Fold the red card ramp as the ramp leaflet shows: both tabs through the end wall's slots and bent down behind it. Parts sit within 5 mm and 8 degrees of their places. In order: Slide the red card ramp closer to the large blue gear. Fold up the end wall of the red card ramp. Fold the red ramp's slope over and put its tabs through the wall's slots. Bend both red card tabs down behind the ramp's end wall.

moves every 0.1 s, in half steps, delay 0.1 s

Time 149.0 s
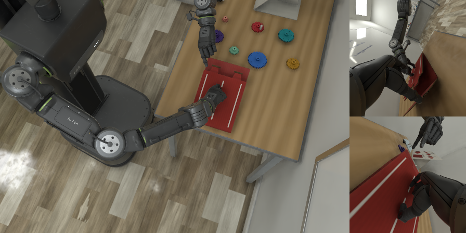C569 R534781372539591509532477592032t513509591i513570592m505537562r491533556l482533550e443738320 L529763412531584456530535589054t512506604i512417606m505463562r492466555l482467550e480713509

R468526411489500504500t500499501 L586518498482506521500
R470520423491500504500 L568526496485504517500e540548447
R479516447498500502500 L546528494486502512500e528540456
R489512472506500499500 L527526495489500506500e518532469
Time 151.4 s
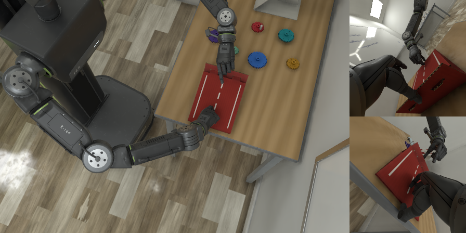C569 R528786355539592509532477592030t513509591i513567590m505537562r491533556l482533550e435740310 L540765394518583447528547583054t512506604i512417606m505463562r492466555l482467550e493728491

Ri499505503 L496498491
R500502502i499506502 L497498495
R500504502
Lt501496501
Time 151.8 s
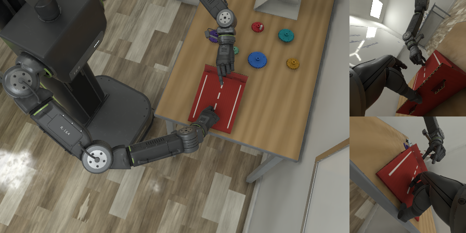C569 R528786355540591512531475592031t513509591i513569592m505537562r491533556l482533550e434741310 L539765392518583447529547583054t513507604i512417606m505463562r492466555l482467550e494728491

Ri500505502
hold
R500502502502500498500i500506502 L496502491502500498500
R498500502509500498500 L491506480509500498500
R498500502511502496500 L487510469513500496500
R498500500511502496500i500504501 L485512461515500495500
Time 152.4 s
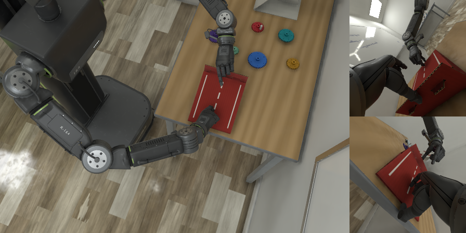C569 R528786355541590514531473591032t513509591i513571592m505537562r491533556l482533550e434742311 L539766392519584448529546584054t512507604i512417606m505463562r492466555l482467550e494728490

Ri500502500 L483514460513500494500
Ri500501500 L485514463
Ri500498499 L487512469t503490503
Ri500496499 Lt504486504
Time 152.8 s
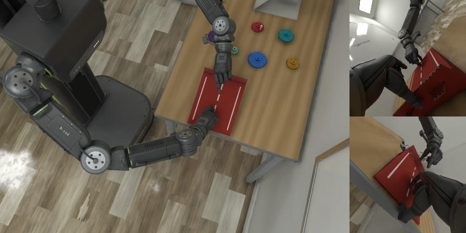C569 R528786355542589517531468590035t512508591i512575593m505537562r491533556l482533550e432744311 L538768387522587456530538588062t510515602i512417606m505463562r492466555l482467550e497727487

R501504506498498500500i500496499 L494508491t506481506
R501510506493498503500 L501506508t507479506
R501512508491500504500t502504500 L503504515t508478506
R501510506493500503500t502504500 Lt508478505
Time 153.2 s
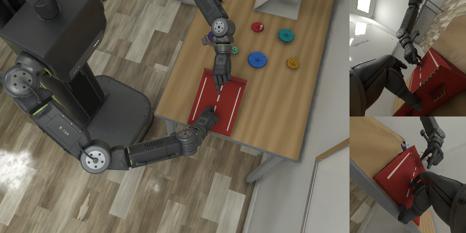C569 R528786354541590515531471591034t512507591i513571591m505537562r491533556l482533550e433742311 L537768387522587456530537588059t510511603i512417606m505463562r492466555l482467550e496727487

Lt507482504
Lt507484503
Rt502504500i500498502
Ri500497502
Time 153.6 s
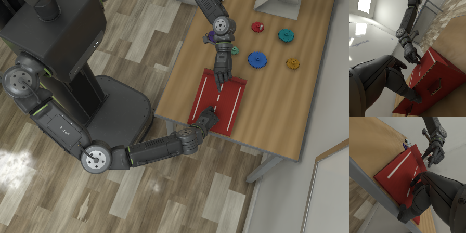C569 R528786354541590513531473591034t512507591i513571590m505537562r491533556l482533550e433742310 L538768388522587456530537588053t512506605i512417606m505463562r492466555l482467550e496728487

R501510508t501505499 L496500497
R503506515504500499500 L502492511493500503500t507486503e497498506
R508502524509500498500i500497502 L508488522489500504500t507487503e492498513
R508500524509500498500t502505499 L504492511495500503500
R505502519507500497500i500497501 L496502487504500499500t503489502
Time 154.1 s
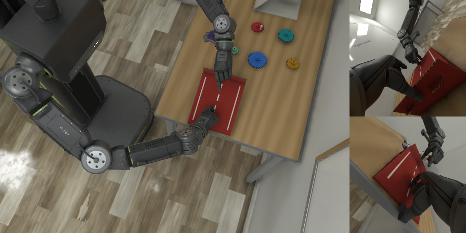C569 R528786355541590516531470590033t512508592i513570592m505537562r491533556l482533550e434743312 L539767390521586453530540587051t516503605i512417606m505463562r492466555l482467550e495727489

Rt502505498 L485510463t502490502
L481512452t501491501
L483510460
L489508473t502481504
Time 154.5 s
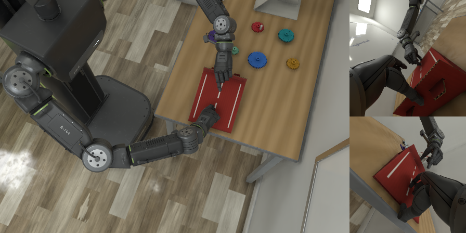C569 R529786356542589517531469590031t513509591i513568592m505537562r491533556l482533550e434743312 L538768388522587456530537588060t514513603i512417606m505463562r492466555l482467550e497726487

R500508510498500502500i500501500 L499506504t503475506
R502512513491500504500 L507504526t504473506
L507502526t504473506
Rt501504499i500501500 L505500515t504477504
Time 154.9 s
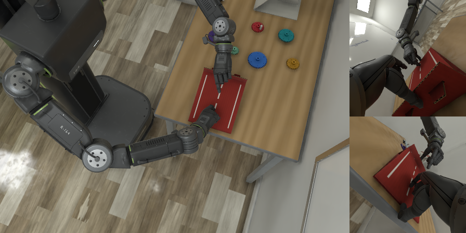C569 R529786356541590514531472591031t513510591i513569591m505537562r491533556l482533550e435742312 L538768389521587456530537588055t513508604i512417606m505463562r492466555l482467550e496727488

Lt503481503
hold
R499510508498498500500t501503500i500500502 Lt502485502
Rt501502500 Lt502486502
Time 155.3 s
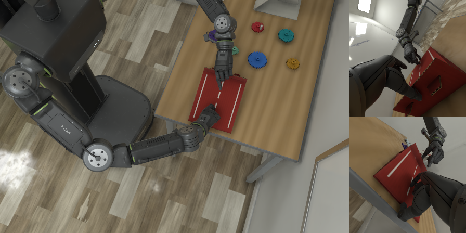C569 R529786356541590513532473591030t513510591i513570590m505537562r491533556l482533550e435742312 L539768390521587456530537588050t514503605i512417606m505463562r492466555l482467550e496727488

Lt501487502
Rt500502500 Lt501488502
Ri500500503 L498494500500500500500
L501486504504500499500t501489501
Ri500501503 L503470505513496498500t501490501
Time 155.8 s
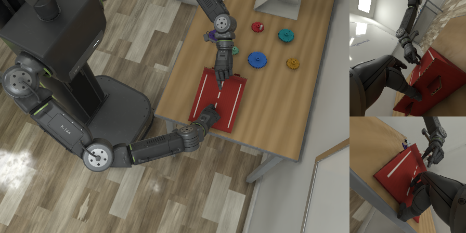C569 R529786356541590513531473591031t513509591i513569591m505537562r491533556l482533550e435742312 L539768390521587456530537588050t514503606i512417606m505463562r492466555l482467550e496727488

L506454501523488496500t499492501
L506452499522476500500t499495500
Rt499502500 L506466503515466509500t499497500
Ri500501502 L505482507503462517500t499501500e500472510
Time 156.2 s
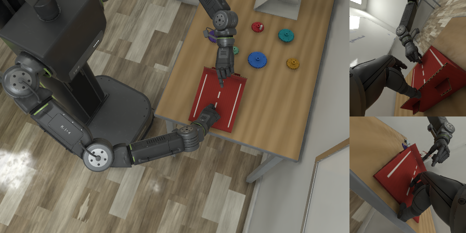C569 R529786357541590514531472591031t513510591i513570591m505537562r491533556l482533550e435742312 L540763391525591467525527593045t514497606i512417606m505463562r492466555l482467550e497721488

Rt499501499 L504494511498460522500t499509499
L504496513496460524500t499510498
Rt500500499 L504498513496460524500
L502498513496460524500
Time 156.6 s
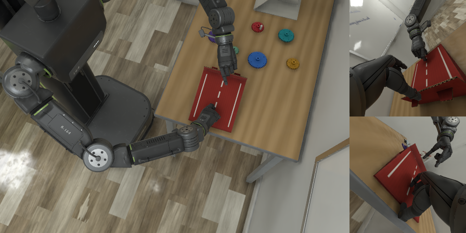C569 R529786357541590514531472591030t513510591i513570591m505537562r491533556l482533550e435742312 L541761393521594473499527596051t513503605i512417606m505463562r492466555l482467550e496717491

Rt500499500 L504500513496460524500
L504500513496460524500
L504500513496460524500
Ri500501503 L504500513496460522500
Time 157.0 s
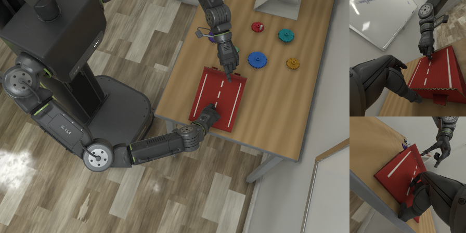C569 R529786357541590514531472591031t513510591i513570591m505537562r491533556l482533550e435742312 L541761395514596475473528592054t513506604i512417606m505463562r492466555l482467550e495716493

Rt500499500 L504500513496460522500
L506502513496460524500
L506502511496460524500
L506504511496460524500
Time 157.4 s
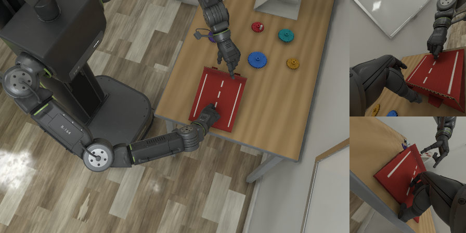C569 R529786357541590514531472591031t513509591i513569592m505537562r491533556l482533550e435742312 L542761398507597475448524582054t513506604i512417606m505463562r492466555l482467550e494715494

Ri500502502 L506504511498460522500
L504504513498460524500
L504504511496460524500
L504506511496458524500
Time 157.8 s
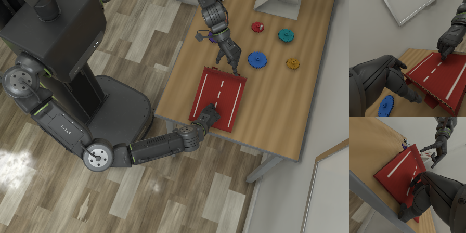C569 R529786357541590514531472591032t513509591i513570591m505537562r491533556l482533550e435742312 L543762400498596474425516564054t513506604i512417606m505463562r492466555l482467550e494716494

L504508509496458522500e505498493
L505508507496460522500
Ri500502503 L505506507496460522500
L503504505498468520500
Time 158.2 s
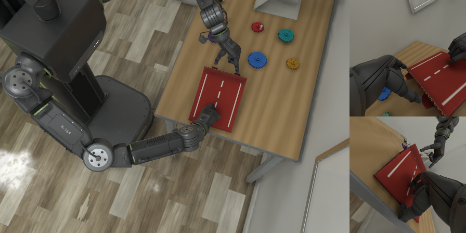C569 R529786357541590514531472591032t513509591i513570591m505537562r491533556l482533550e435742312 L543763401493595470412508546054t513506604i512417606m505463562r492466555l482467550e495716494

L502502502500480512500
hold
hold
Ri500503502
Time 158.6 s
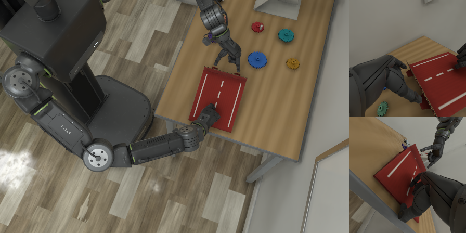C569 R529786357541590514531472591032t513509591i513570592m505537562r491533556l482533550e435742312 L544763402489594468405500533054t513506604i512417606m505463562r492466555l482467550e495716493

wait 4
L500502502
hold
hold
hold
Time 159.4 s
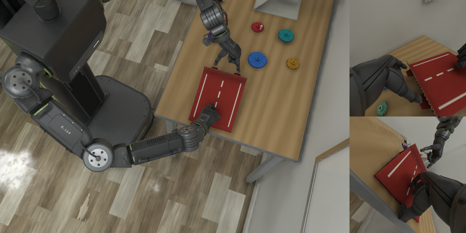C569 R529786357541590514531472591032t513509591i513570591m505537562r491533556l482533550e435742312 L544764402489594468405500533054t513506604i512417606m505463562r492466555l482467550e495716493

Ri501502503 L497520504500498500500
L497538506500496500500
L497550504
L498548500
L498544498
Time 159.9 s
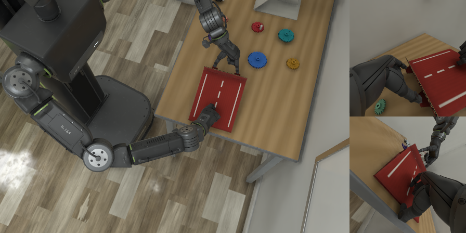C569 R529786357541590514531472591032t513509591i513570591m505537562r491533556l482533550e435742312 L543770402489594468405500531054t513506604i512417606m505463562r492466555l482467550e495719492

L496536497
L495530495
L494524489i501498500
Ri501503502 L493518482
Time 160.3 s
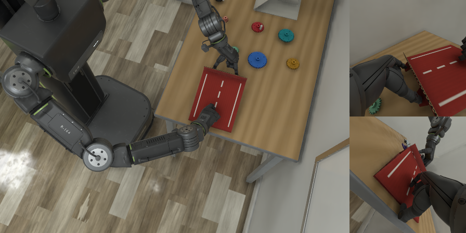C569 R529786357541590514531472591032t513509591i513570592m505537562r491533556l482533550e435742312 L543774402490594468405500531055t512507604i512416605m505463562r492466555l482467550e495720492

L492510476t502499501
L492502476i502500500
L491500480t505498501
L493500482t507497501i505500501
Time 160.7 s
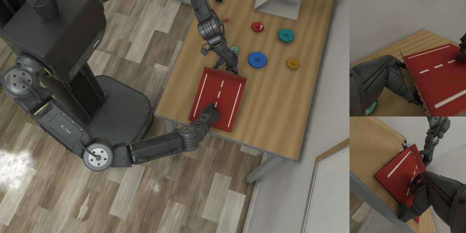C569 R529786357541590514531472591031t513509591i513569591m505537562r491533556l482533550e435742312 L543776400490594468405500530057t508508603i510414604m505463562r492466555l482467550e496721490

Ri500505503 L493500484t509497501i506501501
Lt510498502
Lt511498502i507502502
L494502489t513498502i508503502
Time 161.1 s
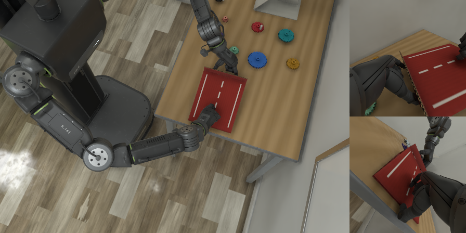C569 R529786357541590514531472591031t513509591i513568591m505537562r491533556l482533550e435742312 L542776399490594468405500530056t507507603i509413604m505463562r492466555l482467550e496722489

Ri501506503 Lt514498501
Rt500501500i501507503 L494502487t514498501i508504502
Lt515498501i508504502
Ri501508503 L493502484t515497501i508505502
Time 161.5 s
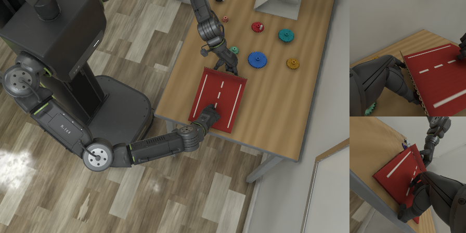C569 R529786357541590513531472591031t513508591i513568591m505537562r491533556l482533550e435742312 L543776400490594468405500530056t509507604i511413604m505463562r492466555l482467550e496722489

L493504484t516497501
Ri500509503 Lt516497501i508505502
Lt517497501
Lt517496501i508506502
Rt499502500i500510503 L491504484t517496501
Lt518496500
Ri500511503
L491506482i507507502
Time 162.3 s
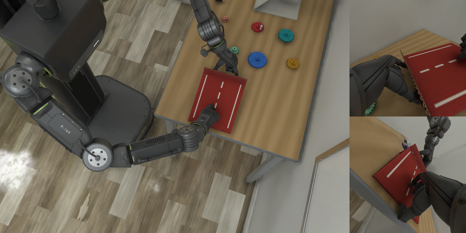C569 R529786356541590513531472591031t513508591i513568591m505537562r491533556l482533550e434742312 L543776400490594468405500530056t510507604i513414604m505463562r492466555l482467550e496722489

Lt518495501
Lt518494501
Ri501511503 Li507508503
Lt519494501i507509503
Li507510503
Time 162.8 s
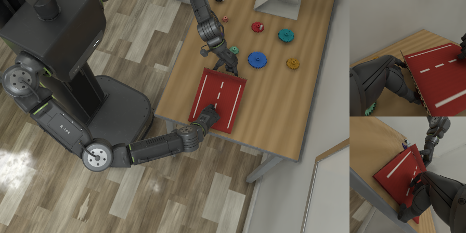C569 R528786356541590513531472591032t513508591i513570591m505537562r491533556l482533550e434742312 L543776400490594468405500530056t511508604i513414605m505463562r492466555l482467550e496722489

Rt500503499 Lt518495500
Li506510502
Lt518495500
Lt517496500
Ri500510503 L492504490498500502500t517499499i507506502
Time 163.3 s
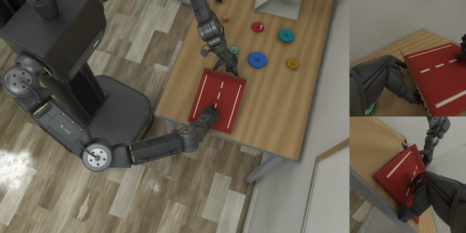C569 R528786356541590513531472591032t513509591i513570591m505537562r491533556l482533550e434742312 L543776399490594468405500530057t511509603i513416605m505463562r492466555l482467550e496722489

L497504504
R500510510 L503502519t517499499i506507502
R502508511 L508496532t514499500
R501494508 L511480539t510499500i504506501
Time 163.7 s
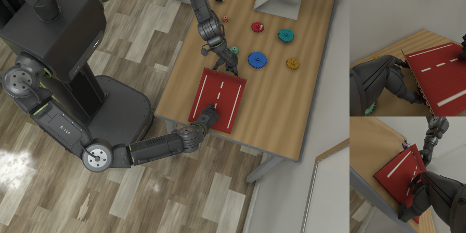C569 R528786356541590514531472591031t512510591i513571592m505537562r491533556l482533550e434742312 L543777401490594468405500531056t518509603i517419606m505463562r492466555l482467550e495721492

R498472502t500499500 L511458539t505498500i502503501
R496440491i501504501e500462476 L508432534t501498500i500501500
R492406478i500495499e497448463 L505410527t492502500i496492498
R487392471i500491498e495444460 L503400519t490503500i495489497
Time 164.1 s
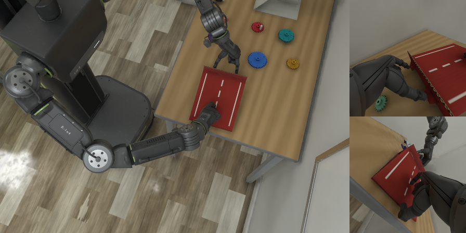C569 R529782357540591513531473591035t512510591i513579594m505537562r491533556l482533550e435740310 L545771407490594467405500530052t524507603i520423607m505463562r492466555l482467550e493718496

R485398469t500499500i500492498e492450464 L500402510t492503500i495491497
R488422475 L501424506t495501500
R494454487 L500456502i498498499
R497480495 Li499499500
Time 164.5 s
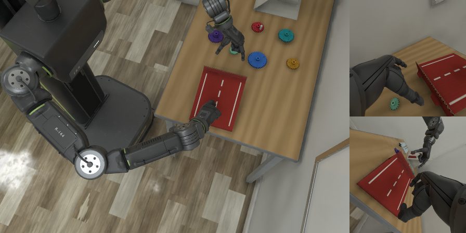C569 R527765352541590512531473591032t512509591i513570592m505537562r491533556l482533550e433731303 L546755410490594467405500530061t514511603i514412604m505463562r492466555l482467550e491713498

hold
hold
hold
hold
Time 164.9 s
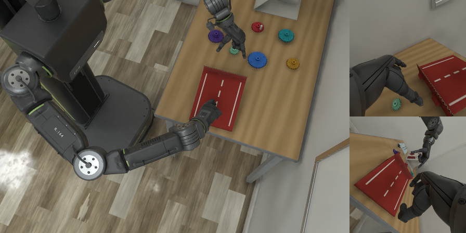C569 R527763351540591513531473591032t512509591i513570592m505537562r491533556l482533550e433730303 L546753410489594467405500530061t513510603i513411604m505463562r492466555l482467550e491712498

hold
L496498499
hold
hold
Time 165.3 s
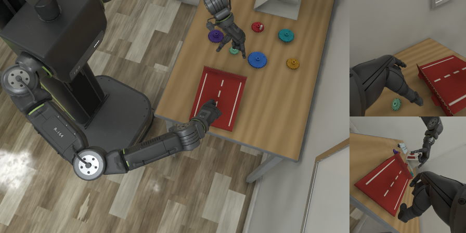C569 R527763351540591513531473591032t512509591i513570592m505537562r491533556l482533550e433730303 L546753410489594467405500530061t513510603i513411604m505463562r492466555l482467550e491712498

hold
hold
hold
hold
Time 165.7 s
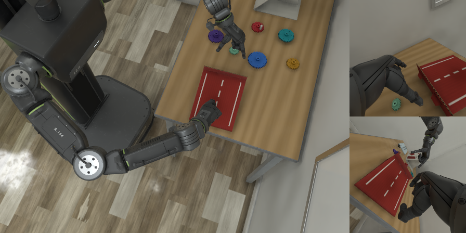C569 R527763351540591513531473591032t512509591i513570592m505537562r491533556l482533550e433730303 L546753410489594467405500530061t513510603i513411604m505463562r492466555l482467550e491712498

done
